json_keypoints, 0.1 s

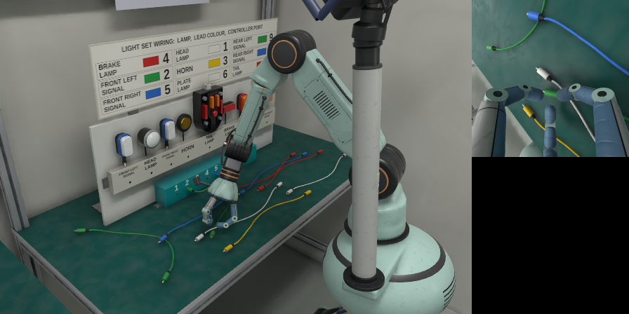R 377 175 34, -1 51 -86, 2 -86 -51, 23, tips 0 -20 132, 17 10 133, -17 10 133. Base. Camera -292 937 774, 54 -71 -44, -79 -62 2
{"arm": {"points": [379.1, 113.3, 137.4, 377.0, 193.3, 45.4, 378.0, 156.0, 23.2], "thumb": [0.0, -20.3, 132.1], "index": [16.6, 9.6, 132.6], "middle": [-16.9, 9.8, 132.6]}, "base": [0.0, 0.0, 0.000]}

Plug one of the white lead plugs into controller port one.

{"arm": {"points": [382.8, 129.2, 133.7, 381.1, 210.0, 42.2, 382.0, 172.0, 19.4], "thumb": [0.0, -20.4, 132.3], "index": [16.7, 9.4, 132.5], "middle": [-17.0, 9.8, 132.5]}}
